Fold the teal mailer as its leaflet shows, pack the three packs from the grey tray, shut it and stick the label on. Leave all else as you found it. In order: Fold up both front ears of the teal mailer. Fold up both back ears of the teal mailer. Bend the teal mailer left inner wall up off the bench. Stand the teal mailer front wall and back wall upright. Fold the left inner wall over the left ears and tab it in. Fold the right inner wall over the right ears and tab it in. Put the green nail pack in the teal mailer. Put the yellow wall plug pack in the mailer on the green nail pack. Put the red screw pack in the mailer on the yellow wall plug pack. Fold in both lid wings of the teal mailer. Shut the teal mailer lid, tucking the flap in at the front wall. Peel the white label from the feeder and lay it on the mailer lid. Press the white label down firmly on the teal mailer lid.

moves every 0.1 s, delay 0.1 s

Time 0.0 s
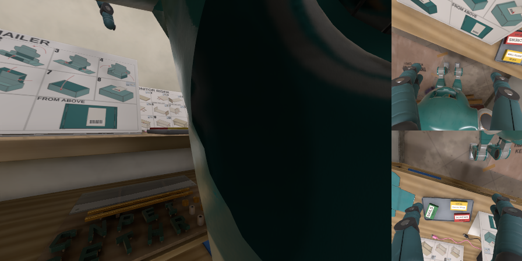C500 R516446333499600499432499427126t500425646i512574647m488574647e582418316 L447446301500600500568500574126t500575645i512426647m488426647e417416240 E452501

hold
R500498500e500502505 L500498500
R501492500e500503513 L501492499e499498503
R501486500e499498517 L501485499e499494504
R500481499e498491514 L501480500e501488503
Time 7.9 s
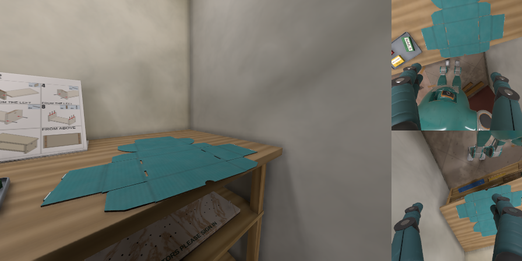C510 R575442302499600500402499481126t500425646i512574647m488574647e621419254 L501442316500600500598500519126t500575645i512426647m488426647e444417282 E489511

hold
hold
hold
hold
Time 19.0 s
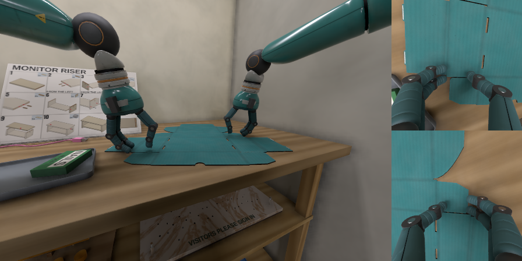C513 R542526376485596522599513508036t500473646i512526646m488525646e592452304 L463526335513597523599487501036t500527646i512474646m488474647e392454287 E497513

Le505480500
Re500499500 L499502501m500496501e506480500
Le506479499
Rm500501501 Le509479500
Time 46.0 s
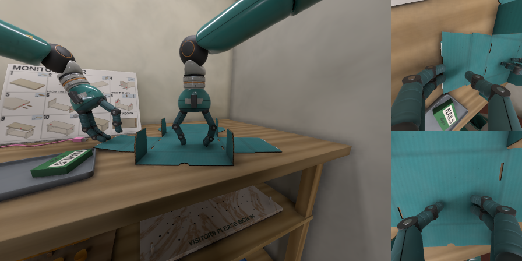C513 R501527347500600505600500499050t500467646i512533647m488533646e562444309 L437518350549587500587451499036t500524645i512472647m488471648e386455282 E497513

Rm500499502 L519483501i500509498m500510498
L521486501i500510498m500510498
Rt500494501 L519490500i500507498m500511497
Rt500493501m500496501 L507498501i500499500m500513497
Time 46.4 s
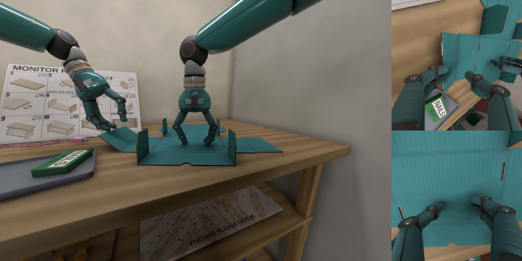C513 R501527347501600505600499499049t500468645i512533647m488535647e562444309 L442512350549587500587451498031t500524645i512480646m488472647e387452283 E497513

L492508501i500496501m500512498
Rt500492501 L482514501
Rm500496501 L479516502m500502500
L483518502m500495501
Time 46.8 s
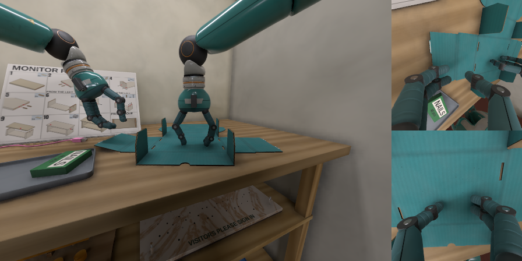C513 R501527347501600505600499499051t500465645i512533647m488532647e561444309 L438515350549587500587451498026t500524645i512478646m488484645e385455281 E497513

L490521501m500493502e498506499
L498520501e501503502
L506515502e503503504
Rt500497501m500500502 L514506501e503504504
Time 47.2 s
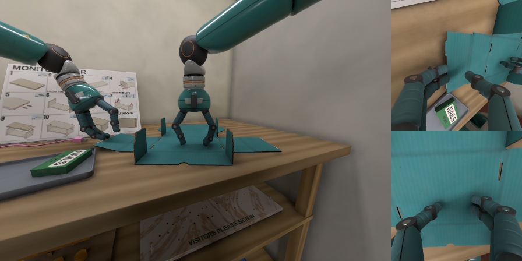C513 R501527347500600505600500499051t500464646i512533647m488531646e562444309 L435522350550587500587450499030t500524645i512476647m488478647e385457282 E497513

L521498501e505499505
Rt500497501m500500502 L525489501500501500500i500509499
Rm500499501 L527482500500501501500i500515498
L526477499500501503500i500522497
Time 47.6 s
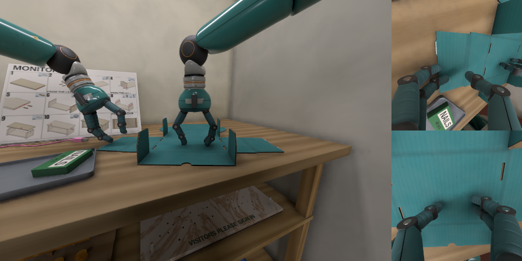C513 R502527347502600505600498498053t500467645i512533647m488540648e562444309 L443519351547588501588453499039t500524645i512460649m488478647e387454283 E497513

Rt500498500i500499499m500496499 L526476499500501505500i500527496
Rt500505499i500494499m500491499 L528478500500501507500i500527495
Rt500514497i500489498m500488498 L522479501501500509500i500503499
Rt500521495i500485497m500482498 L524480500501500511500i500494501
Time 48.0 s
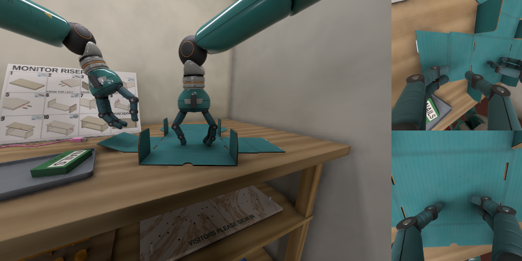C513 R501527347501600505600499499048t500469644i512528646m488540646e561444309 L453509350537593501593463497026t500524645i512485645m488478647e393447287 E497513

Rt500516496i500490498 L526483500501499512500
Rt500503500i500499500m500487500 L527487501501499513500
Rt500493502i500506501m500497502 L528490501501500512500e532482514
Rt500490503i500508502m500502503 L526493500500500510500
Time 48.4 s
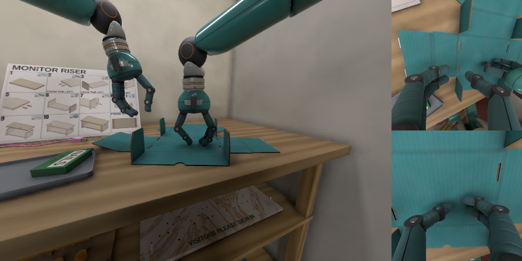C513 R501528347501600505600499499022t500483641i512520644m488525643e561444309 L463503350521598503598479497029t500524645i512478646m488478647e405439292 E497513

Rt500489503i500508502m500504503 L520495500500499508500
Rt500489503i500507502m500506503 L503498501500500502500
Rt500489503i500507502m500507503 L486499502500500495500
Ri500507502 L472501502499500490500
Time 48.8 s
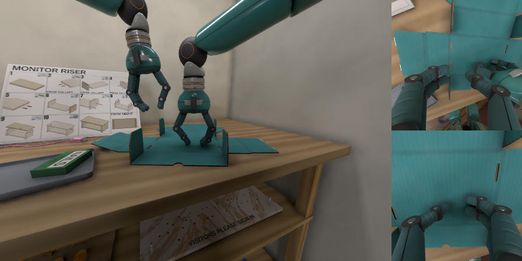C513 R501528347500600505600500499030t500477642i512524645m488524644e561445309 L466501350515599503599485498029t500524645i512478646m488478647e408438293 E497513

Rt500491503m500507503 L465502501499501487500
Ri500507501 L464503502499501484500
Rt500491502m500507502 L464504502499501483500
L463503502499500482500
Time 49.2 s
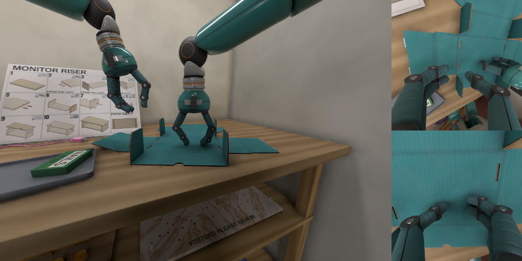C513 R501528347500600505600500499033t500476643i512527645m488525644e562444309 L453502350534594502594466497029t500524645i512478646m488478647e393445285 E497513

L466501502499500482500
L472500502499501485500
L480500502500501489500e491506492
L489500501500500494500e495501495
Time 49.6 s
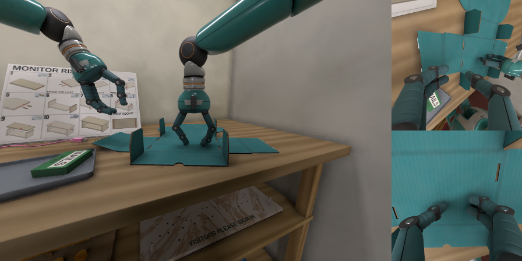C513 R501528347500600505600500499036t500474643i512528645m488525644e562444309 L440501350556583501583444497029t500524645i512478646m488478647e385450279 E497513

hold
hold
hold
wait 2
L500502502
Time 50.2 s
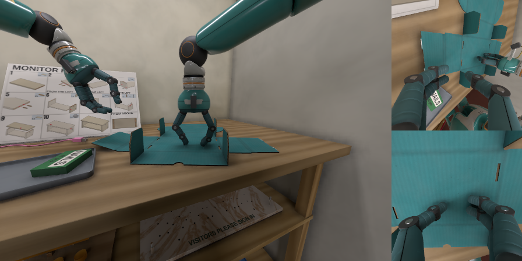C513 R501528347500600505600500499036t500474643i512528645m488525644e562444309 L439501350559581501581441497029t500524645i512478646m488478647e384450279 E497513

hold
hold
hold
R504510499500499500500 L497506500499499501500
R507510499500498500500 L493512499499499502500
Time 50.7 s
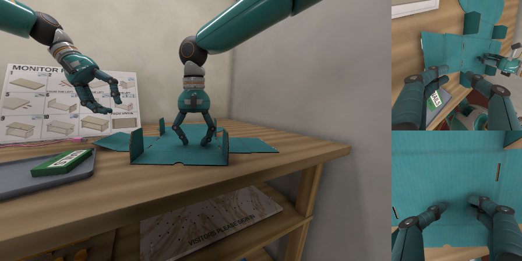C513 R501528347500600505600500499037t500473643i512528645m488525644e562444309 L439501350559581501581441497029t500524645i512478646m488478647e384450279 E497513

R510510500499498500500 L490517497499499502500
R512511500499497499500 L489519496500498502500
R514511500499496499500 L488521496500497503500
R514511499499497499500 L488520497499498503500
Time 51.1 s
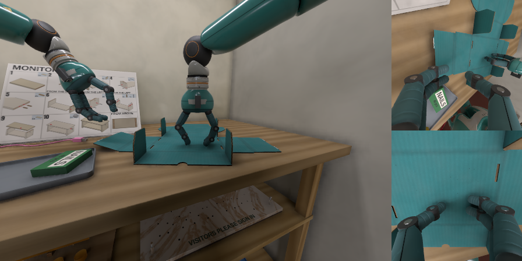C513 R505528347499600505600501503039t500471643i512529645m488525644e566444309 L433510348555583502583445500029t500524645i512478646m488478647e382452277 E497513

R512511499499497499500 L489517498499498502500
R510511500 L492513498500499502500
L496507499
hold
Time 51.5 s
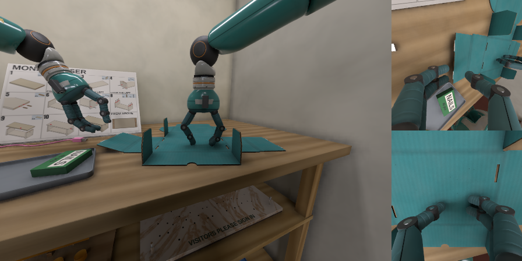C513 R507528347499600505600501506040t500470644i512529645m488525644e569444308 L430515347553585502585447502029t500524645i512478646m488478647e380454275 E497513

L500501501
hold
L501502501
L504508503499500501500
L507514504499501502500
L511519505500501502500
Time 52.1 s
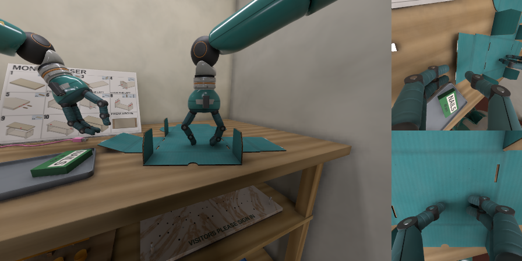C513 R507528347499600505600501506040t500470644i512529645m488525644e569444308 L431518348552586501586448502029t500524645i512478646m488478647e382455277 E497513

L514522505500501502500
L518517504500501502500
L519509502
L520501501e506496506
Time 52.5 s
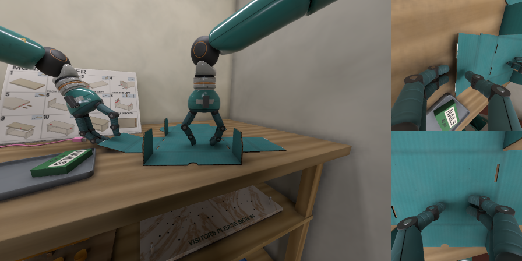C513 R507528347499600505600501506040t500470644i512529645m488525644e569444308 L437525349550587501587450501029t500524645i512478646m488478647e385458281 E497513

L521495501
L521487501
L520480501500500501500
L519477501501500503500
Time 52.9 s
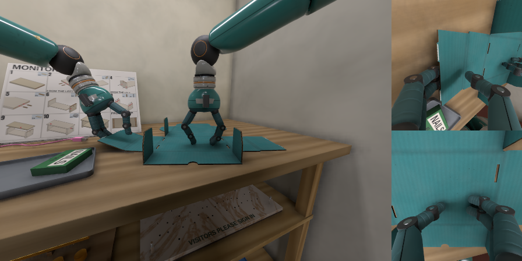C513 R507527347499600505600501506040t500470644i512529645m488525644e569444308 L446521349549587501587451501030t500524645i512477646m488477647e387454283 E497513

L519476501501500506500
L521476501500500509500i500501500
L523478501500500510500
L525481502500500511500
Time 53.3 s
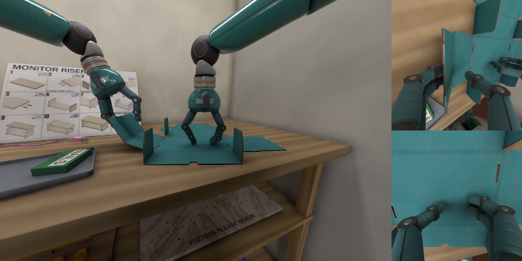C513 R508527347499600505600501506040t500471643i512529645m488526644e569444308 L456509349538592502593462500031t500524645i512476647m488476647e393446286 E497513

L527483501500500513500i500502500
L529486501501500513500m500502499e532479515
L530490501501499513500
L528493501500499511500i500502500
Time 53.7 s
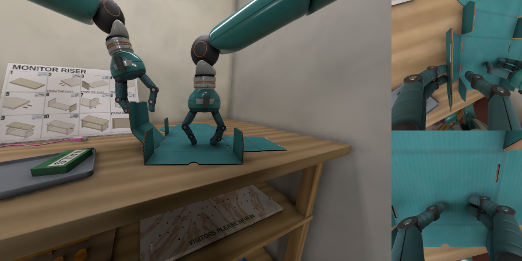C513 R508528347499600505600500506040t500471643i512530645m488526644e568444308 L467503349519598504598481500030t500524645i512477647m488477646e407438292 E497513

L522496501500500509500
L506498501500500503500
L489499501500500496500
L474500501500500490500
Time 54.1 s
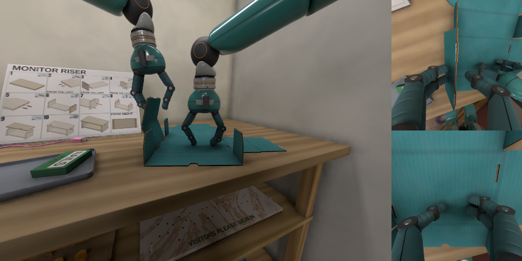C513 R507528347499600505600501506040t500471643i512529645m488526644e568444308 L471502349513599504599487500030t500524645i512477647m488477646e410437294 E497513

L465501501499501486500
L463503501499501484500m500500501
L464503501499500483500i500500499
L464502501499500482500i500499500e468515478
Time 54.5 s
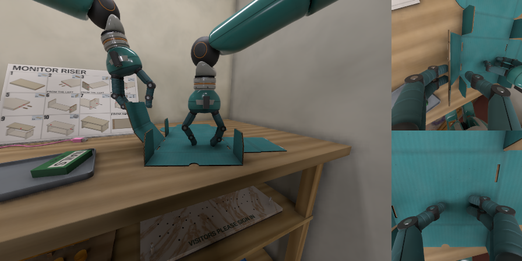C513 R508528347499600505600500506040t500471643i512530645m488526644e569444308 L457502349534594503594466500030t500524645i512477647m488477647e393444285 E497513

L466501501500501482500e473515480
L471501501500501485500e480513484
L478500502500500489500m500500499
L489501501500500494500
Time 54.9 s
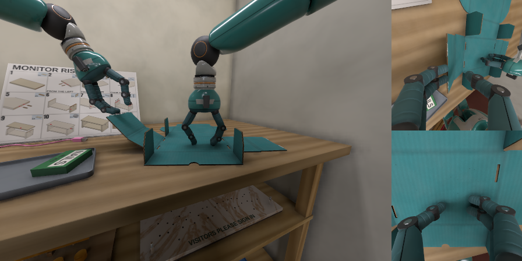C513 R508527347499600505600500506040t500471643i512530645m488526644e569444308 L443501349557582503582443500030t500524645i512477647m488477647e384449278 E497513

L497500501
hold
hold
R503498500498501500500t500495502i500503501m500507502 L502495500500500501500t500505500i500496500m500495500
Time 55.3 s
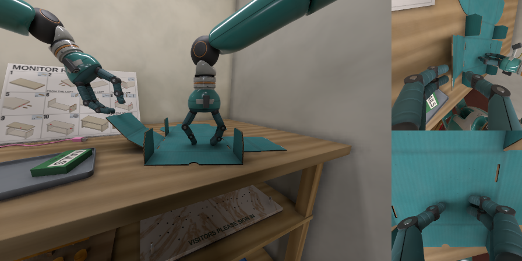C513 R508527347499600505600500506040t500471643i512530645m488526644e569444308 L442501349559581503581441499030t500524645i512477647m488477646e383449278 E497513

R505484500497502500500t500486505i500513504m500515505 L504489499500500502500t500513500i500487500m500487500
R507469502496501501500t500469504i500524503m500528504e505485495 L507484497501500503500t500520500i500480500m500480500
R510462501495498502500t500461500i500537500m500539500 L510483495501500503500t500518500i500482500m500482500
R514468499494493505500t500472498i500528499 L515487497500500504500
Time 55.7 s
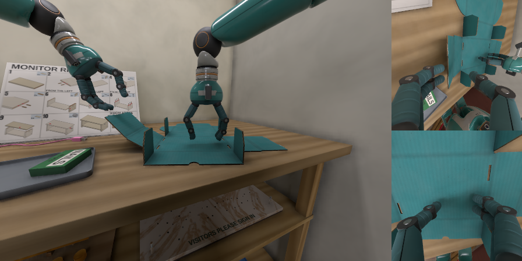C513 R511516347498600499600502506098t500441649i512555650m488556650e571439306 L445494347556583504583444499066t500542646i512459647m488460647e384446277 E497513

R519476500494488508500t500486497i500519497m500518497 L520494499500500505500
R522481500494486509500t500494498 L524499499499500506500
R521481499494486509500 L525500500499499506500
R520483499495486509500 L525501499499500506500
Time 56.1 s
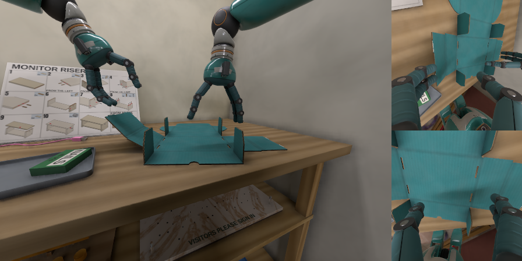C513 R518507347488599491597514522126t500426646i512573647m488573647e583439304 L453492347549587503587451499075t500547646i512455647m488455646e389443281 E497513

R519484499496486509500 L525501499499500506500e517491512
R515487498499487509500 L525502500500500506500e518490512
R512492497503488509500 L525501500500500506500
R508497495506489509500 L525501499499499506500
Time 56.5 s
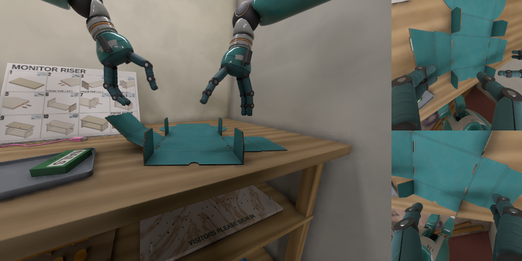C513 R526500345475596485586529542126t500425645i512573647m488574647e592441300 L465494347540592502592460500076t500547646i512454647m488455646e397439287 E497513

R504500495509490510500 L525501500499499506500
R502502495511491510500 L526501500499500506500
R501503494512492510500 L525502499499500506500
R501503494512492511500 L524502499500500506500
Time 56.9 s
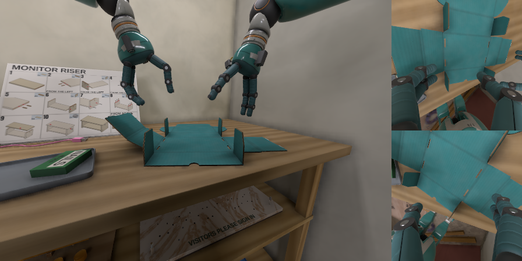C513 R527501343463593496574532559126t500425645i512573647m488574647e603443295 L476494346531595501595469501076t500547646i512454647m488455646e407437292 E497513

R501502494512491511500 L523503500500500506500
R502503494511491510500 L521505500500500507500
R502504495511492510500 L519507499501500507500
R501503495512492511500 L516508499501500508500e522493504
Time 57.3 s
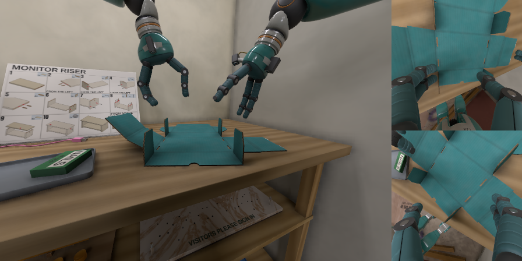C513 R527502341448585506560531574126t500425645i512573647m488574647e613447288 L485496346521598502598479501076t500547646i512454647m488455646e418435296 E497513

R501503494512491511500e518506484 L514510498501500508500
R502503494511491510500e516506485 L514510499502499508500
R501503495511491511500 L514511499502499509500
R501504495511491511500 L514512499501500509500
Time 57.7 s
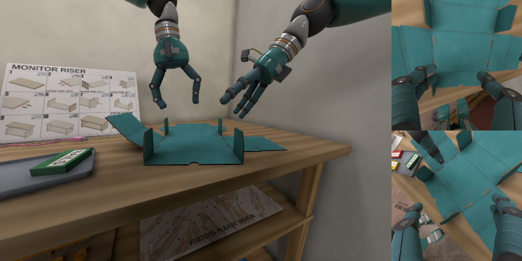C513 R527502339436576512547526585126t500425645i512573647m488574647e621450282 L491500346510599504600490501076t500547646i512454647m488455646e429433299 E497513

R501504495511491511500 L514512499501500508500
R501504494512491511500 L511514499501500507500
R501503495512492511500 L509515499501500505500
R500503495512491510500 L506518500501500503500
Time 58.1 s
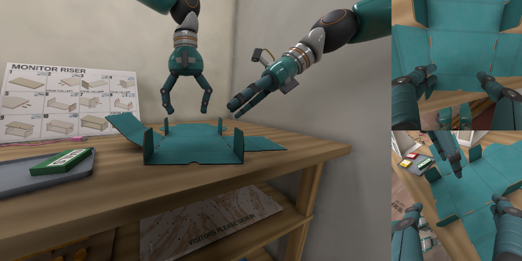C513 R527503337421559516530515594126t500425645i512573647m488574647e626456276 L496506346497600505600502501076t500547646i512454647m488455646e438435301 E497513

R501504495512491510500 L503522500500500502500
R501504495512491511500 L501524500500500501500
R500503495512491511500 L500524501
R500503495512491511500e504529495 L500524500
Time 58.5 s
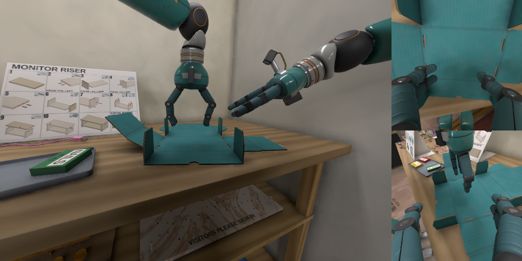C513 R528504335412546515517502598126t500425645i512573647m488574647e630464272 L497515346495600505600505501076t500547646i512454647m488455646e440439302 E497513

R500504495512491511500e504535493 L500523500
R501504495512491511500e502537493 L500519500
R501504496511491510500e499537495 L500513500
R501507496510493509500e497537495 L500510500
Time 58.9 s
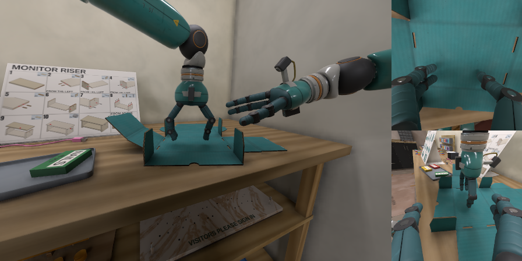C513 R528506332404527508504484599126t500425645i512573647m488574647e630480270 L497525345495600505600504501076t500547646i512454647m488455646e441444303 E497513

R499510497509494508500e495535496 L500507500
R498515497506495506500e493533497 L500506500
R497519498504497503500e492531497 L500506500
R496522500e491528497 L500508500
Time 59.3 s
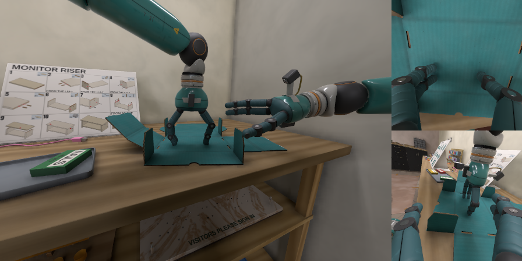C513 R527510331402518504499475597126t500425645i512573647m488574647e628494268 L497527346496600506600504501075t500547645i512454647m488455646e441445304 E497513

R496525500500500501500e491526497 L499510500
R497522501e492522496 L499511500
R498517501e493515498 L499512499
R499509501e497506500
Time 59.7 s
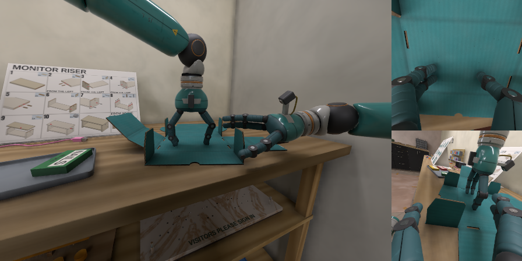C513 R526521331401517504499474596126t500425645i512573647m488574647e624504267 L498527346498600506600502501075t500546645i512454647m488454646e440446304 E497513

R499503501e499502501 L498512499t500502501
Lm500500501
hold
hold
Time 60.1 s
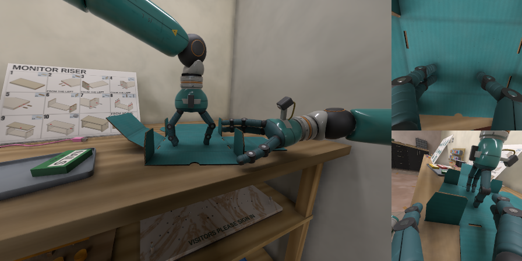C513 R525521331401517504499474596126t500425645i512573647m488574647e624505267 L498527346498600506600502501075t500546645i512454647m488454646e440445304 E497513

Lt500502501
R500501502 Lm500499501
hold
Lt500503502
R500500502
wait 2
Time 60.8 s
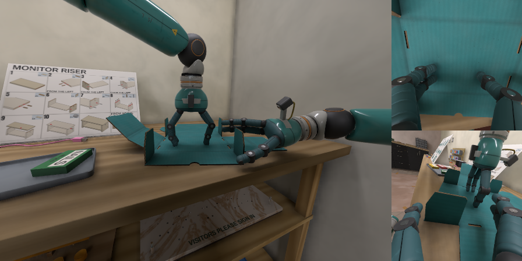C513 R525521331401517504499474596126t500425645i512573647m488574647e624505267 L498527346498600506600502501075t500546646i512454647m488455647e440445304 E497513

R500500505 L499514499m500498501
R500499509499500500500 L499515499499500502500
R500498513498499501500e492505508 Lt500504500
R500496516497499502500e488509510
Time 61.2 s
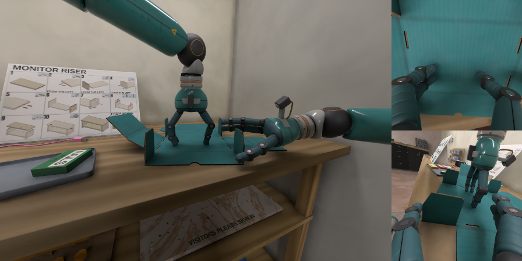C513 R525521334401517503499474597126t500425645i512573647m488574647e622506270 L498527346499600506600501501075t500546646i512454647m488454647e440446304 E497513

R499490521494499503500e486506513
R499486524492500505500e485503517 Lt500504500
R499485526493500506500t500505503e481507517
R499487528496499506500t500507503e477508518 Lt500502500m500497501
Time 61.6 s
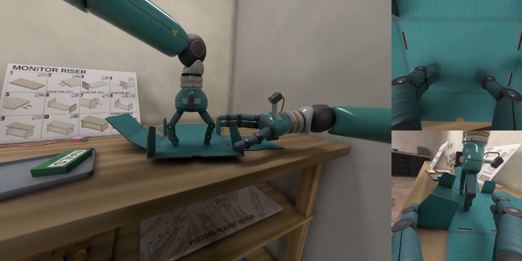C513 R525516341401511500498484599126t500420643i512573647m488574647e615508276 L498527347498600506600502502077t500549646i512454647m488455647e440446304 E497513

R499489530499500505500t500508504e478503520 Lt500501500
R498492530501500503500t500509504
R499495528504500502500t500509504 L498514497t500499500m500499500
R499497526506501501500t500509504 Lt500494500i500503499m500503500
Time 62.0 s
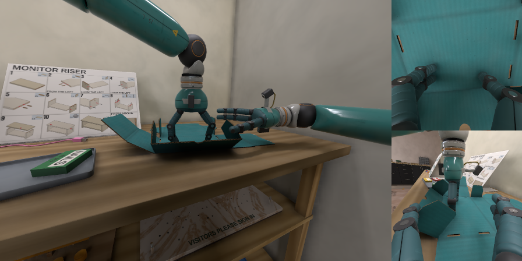C513 R524511353400504498497484599126t500422644i512573647m488574647e606508285 L497527347498600506600502502080t500550645i512454647m488451647e440446304 E497513

R499499523506501500500t500509503 Lt500488500i500507499m500509500
R499499520t500509503 L499514497499501501500t500482499i500512499m500516500
R500497515496502498500 Li500508500m500516500
R501495511489502497500t500507502 Lt500492500i500501500m500512500
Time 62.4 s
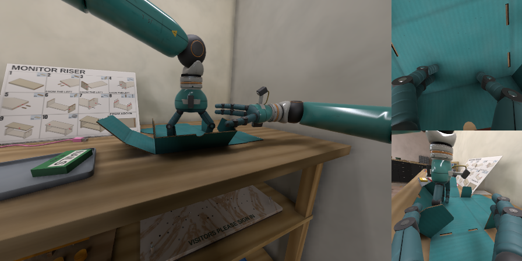C513 R524509361400505499498483599126t500427646i512573647m488574647e601506290 L498527347498600506600502502066t500541644i512464646m488452646e440446304 E497513

R501494514486501496500 Lt500498501i500496501m500508501
R500499520484501494500t500503501 Lt500500501i500494501m500507501
R498504524484501494500t500500501 Lt500502501i500495500m500505501
R499509524484502495500t500496499 Lt500503501i500496500m500504501
